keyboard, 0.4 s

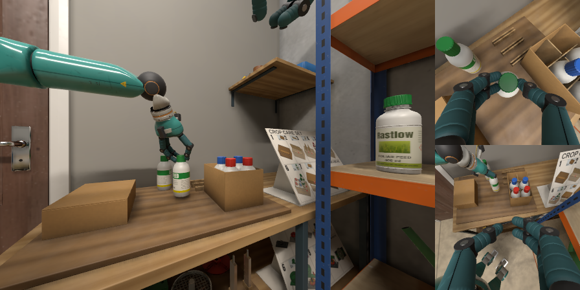R 71 -175 188, -20 78 60, 95 0 31, 15, tips 0 -16 145, 12 16 147, -12 16 147. L -130 41 507, 18 82 54, 95 -2 -30, 25, tips 0 23 145, 12 -18 147, -12 -19 147. Base. Head 23 0. Camera 197, 0 0 100, 100 0 0

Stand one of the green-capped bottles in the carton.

L> d3 r75 w2 x15 thumb 0 -3 -1 index 0 3 0 middle 0 3 -1
